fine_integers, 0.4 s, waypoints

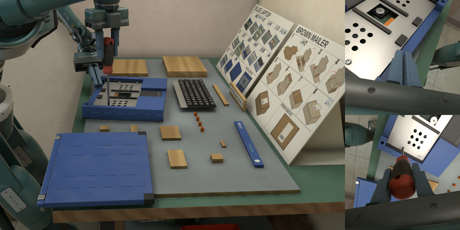R 293 -90 200, -1 1 -100, 91 41 0, 33. L 283 107 49, 14 -82 -56, -99 -16 0, 3. Base. Camera 151 -1304 506, 25 90 -37, 97 -25 3
29347,-8963,19955,-17000,-26289,-95,3297,28270,10706,4895,17860,-15189,9508,316,0,0,0

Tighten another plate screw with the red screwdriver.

29384,-8967,20372,-10180,-29525,-16,1830,28283,10934,4306,17984,-15244,9310,658,4,5,0
